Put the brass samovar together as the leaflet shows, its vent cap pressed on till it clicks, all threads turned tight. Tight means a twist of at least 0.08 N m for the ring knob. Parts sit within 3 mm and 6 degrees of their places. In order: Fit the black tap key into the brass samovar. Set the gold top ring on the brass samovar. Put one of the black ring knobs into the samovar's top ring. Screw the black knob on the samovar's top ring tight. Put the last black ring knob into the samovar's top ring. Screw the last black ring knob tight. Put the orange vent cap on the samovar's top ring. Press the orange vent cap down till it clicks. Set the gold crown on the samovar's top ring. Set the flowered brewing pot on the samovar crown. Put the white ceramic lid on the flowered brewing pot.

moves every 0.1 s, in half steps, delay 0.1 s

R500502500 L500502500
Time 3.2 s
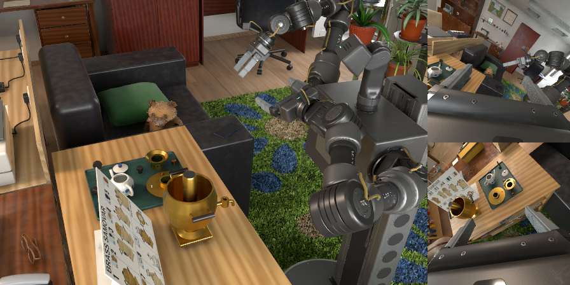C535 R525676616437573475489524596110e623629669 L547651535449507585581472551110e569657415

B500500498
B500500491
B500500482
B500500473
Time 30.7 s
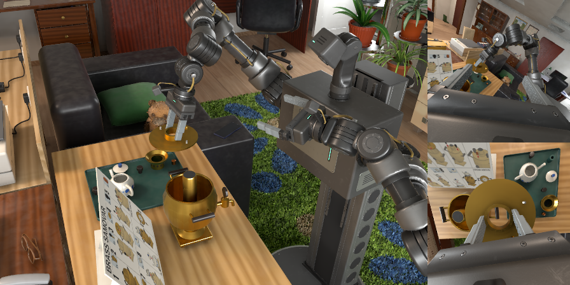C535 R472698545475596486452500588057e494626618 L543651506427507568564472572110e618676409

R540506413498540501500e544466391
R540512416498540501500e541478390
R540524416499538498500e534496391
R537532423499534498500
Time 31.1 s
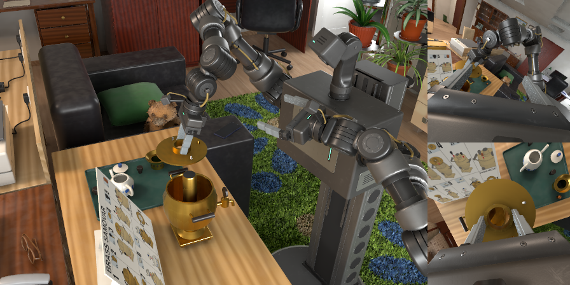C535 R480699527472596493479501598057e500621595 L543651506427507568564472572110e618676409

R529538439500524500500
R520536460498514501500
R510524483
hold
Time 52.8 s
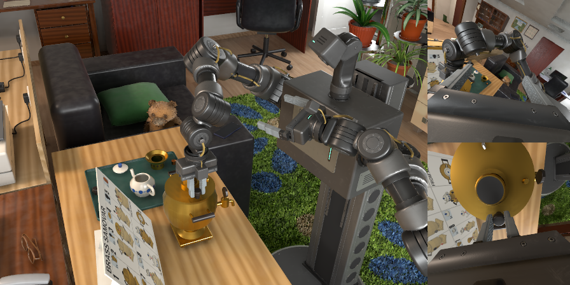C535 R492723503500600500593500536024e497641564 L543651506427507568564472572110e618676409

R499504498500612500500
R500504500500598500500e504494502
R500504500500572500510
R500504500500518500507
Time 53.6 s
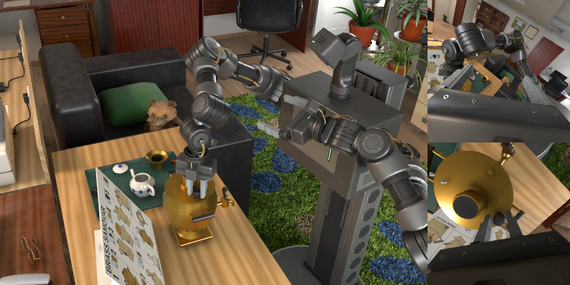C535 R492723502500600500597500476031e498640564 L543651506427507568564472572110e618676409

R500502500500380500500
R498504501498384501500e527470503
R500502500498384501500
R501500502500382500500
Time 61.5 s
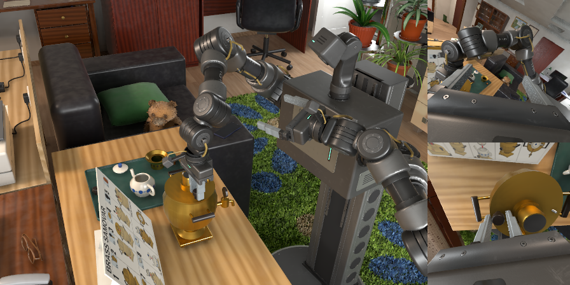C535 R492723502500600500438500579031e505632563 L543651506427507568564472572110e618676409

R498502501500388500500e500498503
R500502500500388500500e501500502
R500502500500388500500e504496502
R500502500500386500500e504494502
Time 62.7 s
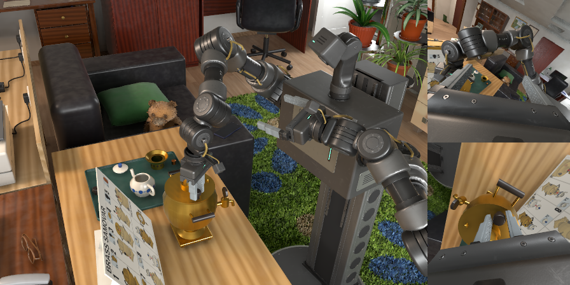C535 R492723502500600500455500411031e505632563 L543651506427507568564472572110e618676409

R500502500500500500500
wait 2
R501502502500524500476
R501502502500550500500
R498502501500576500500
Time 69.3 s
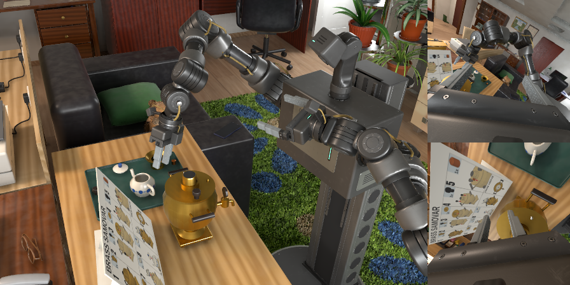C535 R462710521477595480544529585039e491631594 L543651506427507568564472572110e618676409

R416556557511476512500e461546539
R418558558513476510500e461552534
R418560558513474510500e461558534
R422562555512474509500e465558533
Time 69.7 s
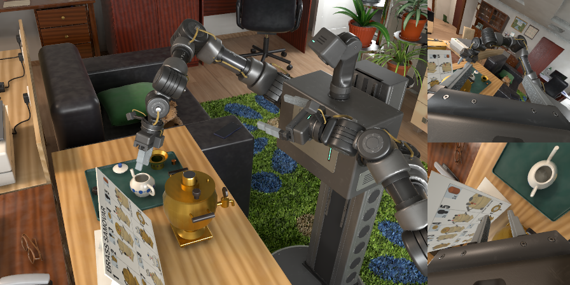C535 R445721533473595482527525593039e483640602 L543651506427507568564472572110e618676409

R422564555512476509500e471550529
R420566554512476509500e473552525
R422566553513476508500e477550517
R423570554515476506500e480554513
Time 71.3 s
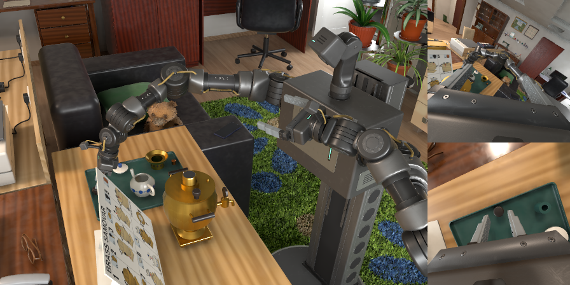C535 R398765563464593491476500597039e469681606 L543651506427507568564472572110e618676409

R493518498
R488536497
R486544495
R488534497
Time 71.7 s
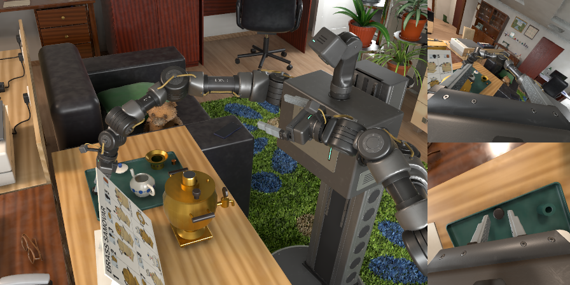C535 R397769563464593491476500597039e468684604 L543651506427507568564472572110e618676409

R493520498
hold
R498500501500500500500
R500500500500500500468
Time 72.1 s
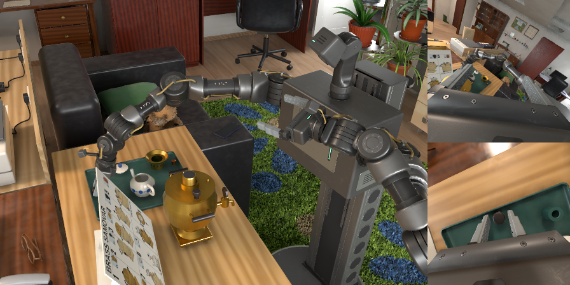C535 R395772563464593491476500597039e468687602 L543651506427507568564472572110e618676409

hold
R500502500
hold
hold
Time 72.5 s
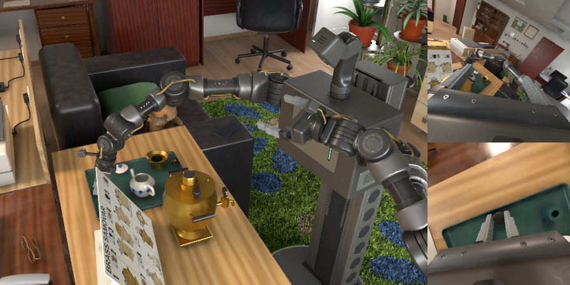C535 R395772563464593491476500597024e468687601 L543651506427507568564472572110e618676409

hold
R504478499
R510450497500498500500
R530426487500494500500
R556422478500488500500
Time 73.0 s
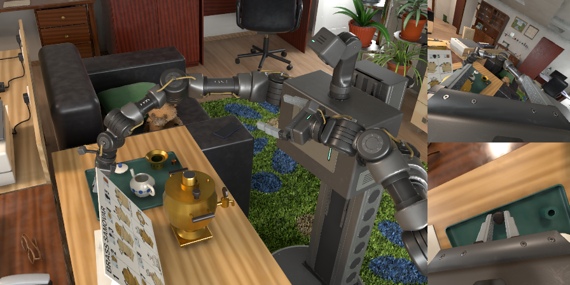C535 R396768562464593491475500597024e468684603 L543651506427507568564472572110e618676409

R574422472500484500500
R582428469500482497500
R587432466500482497500e514436529
R591438465500482497500e517438523
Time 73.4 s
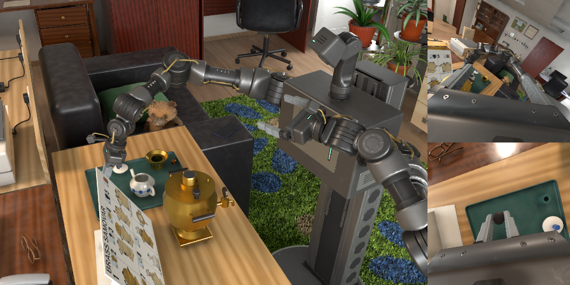C535 R411750556465593487465500594024e471668613 L543651506427507568564472572110e618676409

R592440467500482500500
R592442467500484500500
R595442464502482499500
R595446464500482497500
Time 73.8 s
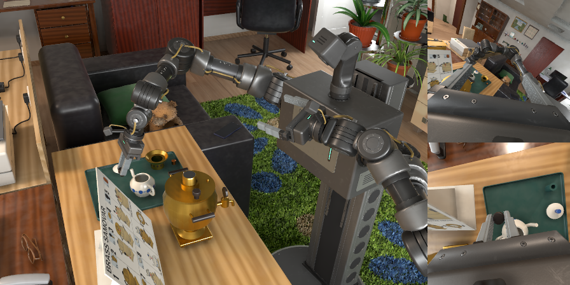C535 R427739550466593483455500589024e473661616 L543651506427507568564472572110e618676409

R596446461500482497500
R597450463500482497500
R599450462502482499500
R600450461500482500500e525446479
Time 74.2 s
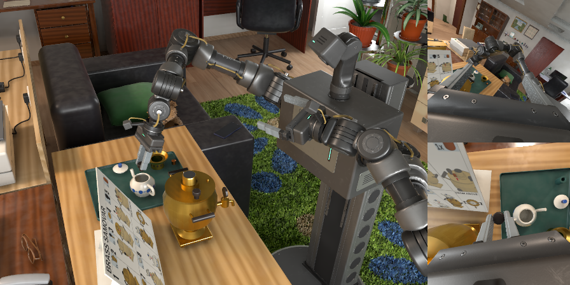C535 R446728543469593480445500583024e476653616 L543651506427507568564472572110e618676409

R599454462500482500500
R600456463502482499500
R595464464500484497500
R588472467500488497500
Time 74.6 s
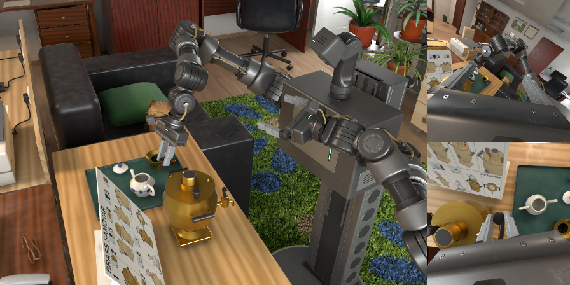C535 R466718535472593476435499576024e480643611 L543651506427507568564472572110e618676409

R565490477500492500500
R543504483500496500500
hold
R506506498
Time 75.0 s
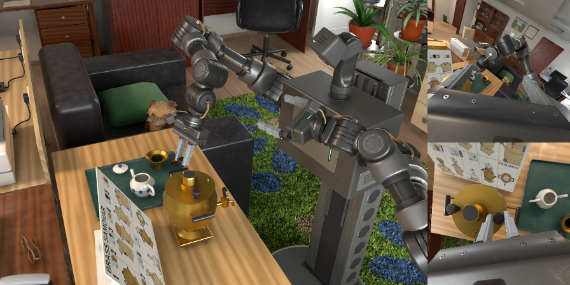C535 R480714530473593475430499572024e483639605 L543651506427507568564472572110e618676409

hold
hold
hold
R502516499
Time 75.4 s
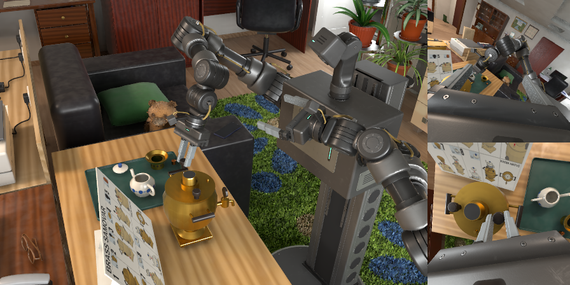C535 R480715530474593474430500571024e483639605 L543651506427507568564472572110e618676409

R500530500
R500532500e496506495
R500524500e500500497
R502514499
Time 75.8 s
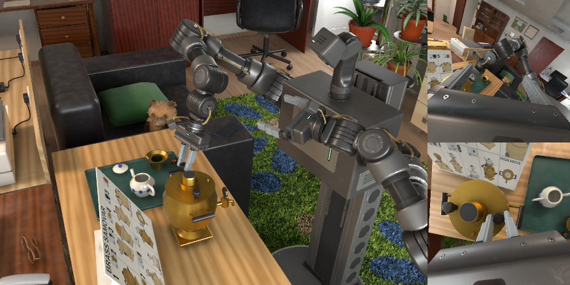C535 R480719530474593475430500572024e482641604 L543651506427507568564472572110e618676409

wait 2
R501502502
hold
R501506502
R500512500
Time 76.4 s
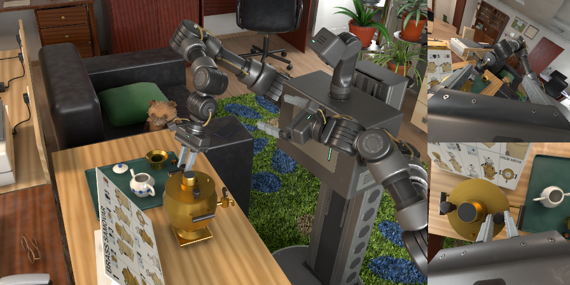C535 R480720530474593474430500571024e482641603 L543651506427507568564472572110e618676409

R500514500502500499510
R500510500502500499507
hold
hold
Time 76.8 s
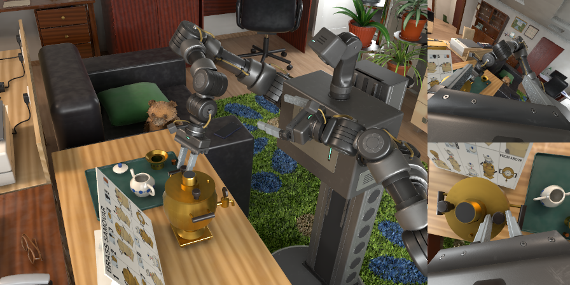C535 R481722530474593475430500571031e482642603 L543651506427507568564472572110e618676409

R500502500504500495500
R500502500514500485500
R501502502522500479500e510488473
R500504500525500477500e520476463
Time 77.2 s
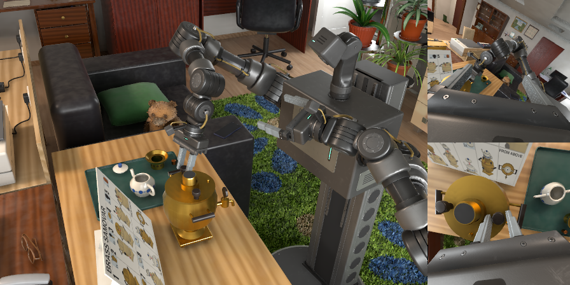C535 R480722530480596481430500571031e481642602 L543651506427507568564472572110e618676409

R502502499524500475500
R503502500525500474500
R501502502520486480500
R500502500511460492500e516484478
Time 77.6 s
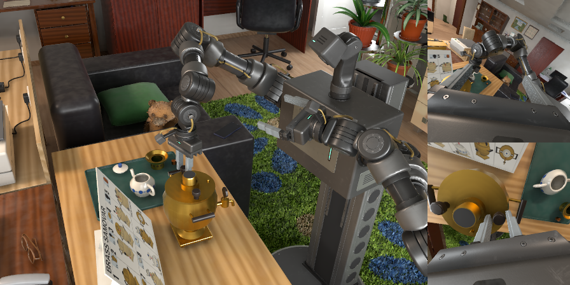C535 R481722530498600497429500571031e484640593 L543651506427507568564472572110e618676409

R500502500503430498500
R501500502500406500500
R501502502500392500500
R500502500500386500500
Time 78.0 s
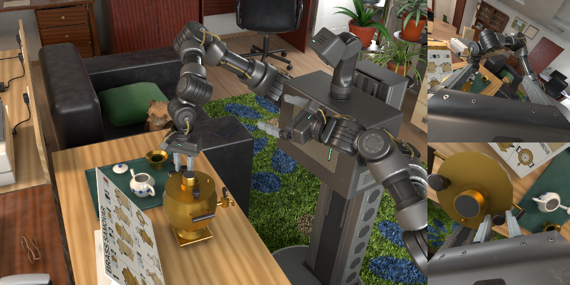C535 R481722530500600500404500527031e486638590 L543651506427507568564472572110e618676409

R500504500500386500500
R500502500500386500500
R500502503500386500500
R500500500500386500500
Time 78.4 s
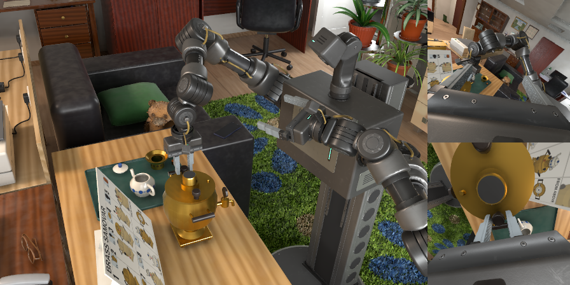C535 R481722530500600500413500450031e488635590 L543651506427507568564472572110e618676409

R500502500500394500500
R500502500500410500500
R500502500500440500500
R501502502500472500500
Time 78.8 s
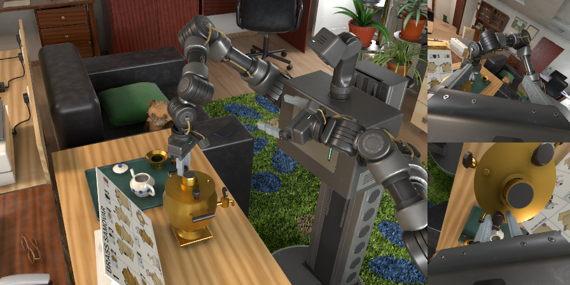C535 R481722530500600500464500407031e491633589 L543651506427507568564472572110e618676409

hold
R500502500
hold
R500502500500504500476
R500502500500526500500
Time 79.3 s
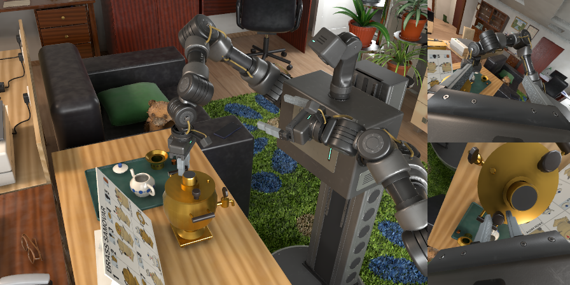C535 R481722530500600500470500404031e491632589 L543651506427507568564472572110e618676409

R500502500500552500500
R498502501500582500500
R498502501500600500500e492508506
R500504500500610500500
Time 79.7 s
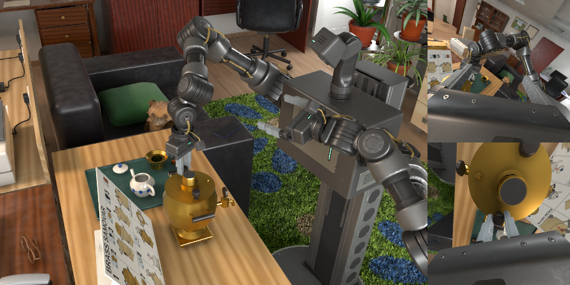C535 R481722530500600500435500424024e490634589 L543651506427507568564472572110e618676409

R500504500500612500500
R500504500500614500500
R500504500500612500500
R500504500500612500500e492510503
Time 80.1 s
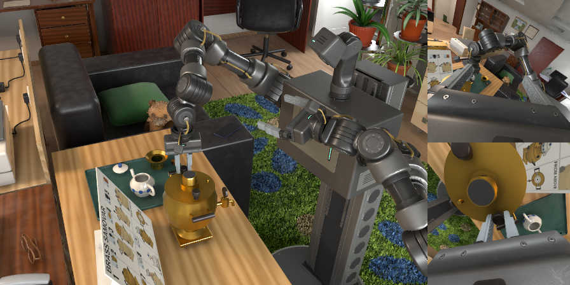C535 R481722530500600500400500492024e487637590 L543651506427507568564472572110e618676409

R500504500500612500500e497504502
R499504498500614500500e506492501
R499504498500614500500
R499504498500614500500e501498502
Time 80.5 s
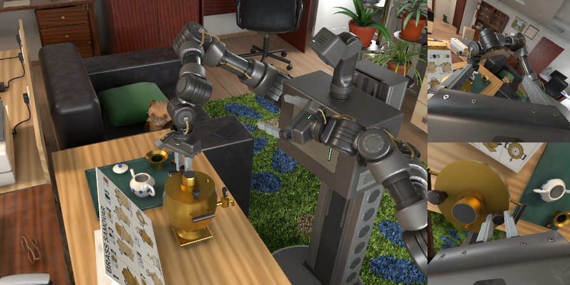C535 R481722530500600500424500564024e486639590 L543651506427507568564472572110e618676409

R497504500500614500500e504494502
R497504500500612500500
R500504500500612500500e504494499
R498504501500612500500e506490501
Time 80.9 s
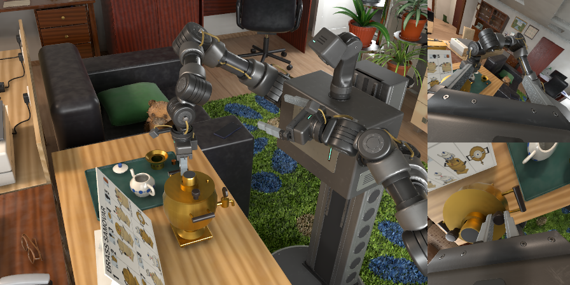C535 R480722530500600500491500600024e486639590 L543651506427507568564472572110e618676409

R498504501500612500500
R497504500500612500500e502498499
R497504500500612500500e506494498
R499504498500612500500
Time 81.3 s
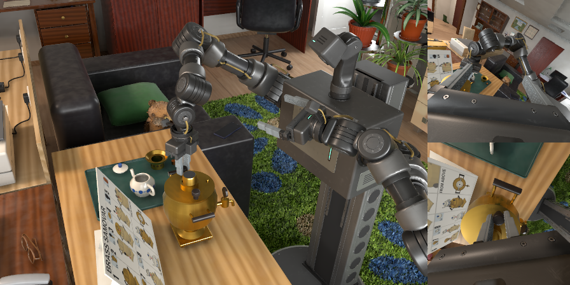C535 R480722530500600500564500577024e485639591 L543651506427507568564472572110e618676409

R500504500500614500500e502496499
R497504500500612500500e504492499
R497504500500612500500
R497504500500614500500e506494498
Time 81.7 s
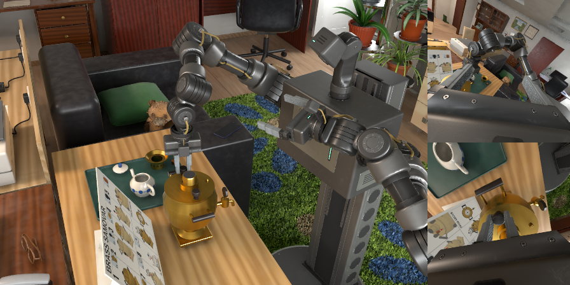C535 R480722530500600500600500510024e486639590 L543651506427507568564472572110e618676409

R499504498500610500500
R500504500500596500500e502496499
R500504500500570500510
R500504500500518500508
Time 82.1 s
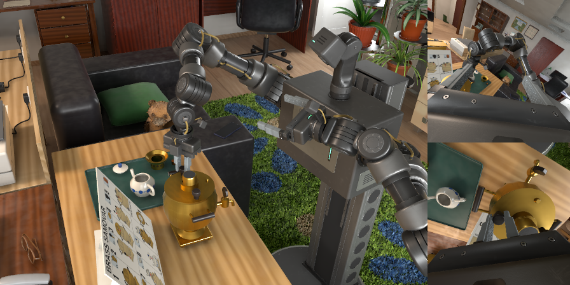C535 R480722530500600500580500440024e485640590 L543651506427507568564472572110e618676409

R500504500500462500500
R500502500500418500500e513482500
R500500500500394500500
R500500500500384500500
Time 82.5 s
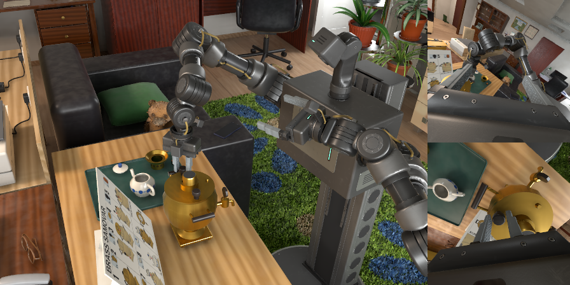C535 R480723529500600500596500470032e486639590 L543651506427507568564472572110e618676409

R500502500500382500500e517476500
R500502500500382500500
R501502502500382500500
R500502500500382500500e520474497
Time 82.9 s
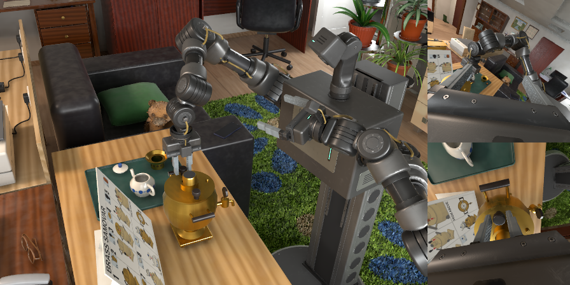C535 R480722529500600500587500549032e488635589 L543651506427507568564472572110e618676409

R500502500500382500500e513482498
R500502500500384500500
R500502500500382500500e504494502
R500502500500380500500e501500502
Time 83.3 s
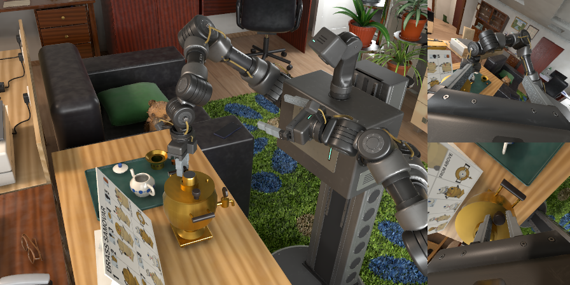C535 R480722529500600500524500597032e490633589 L543651506427507568564472572110e618676409

R501502502500382500500
R501502502500382500500e501498504
R500502500500382500500
R500502500500380500500e501498502
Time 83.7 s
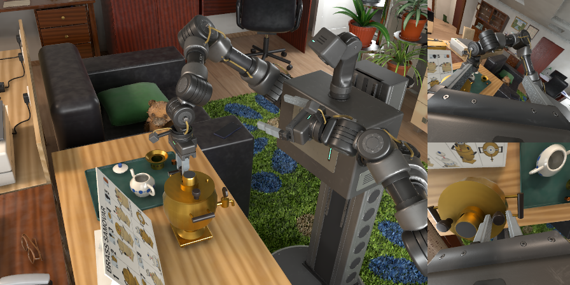C535 R480722529500600500437500578032e490633589 L543651506427507568564472572110e618676409

R500502500500382500500
R500502500500382500500e504494502
R500502500500382500500e500498503
R500502500500382500500
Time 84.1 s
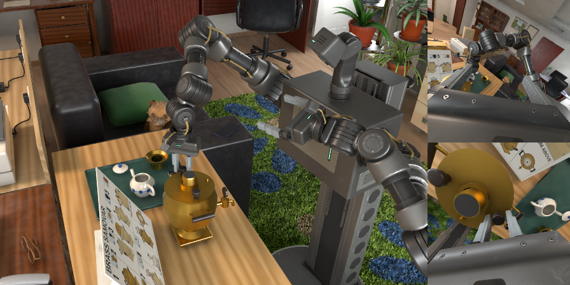C535 R480722529500600500400500506032e490633589 L543651506427507568564472572110e618676409

R500504500500382500500e504494502
R501502502500382500500
R501502502500382500500e504494502
R500502500500382500500e500500503
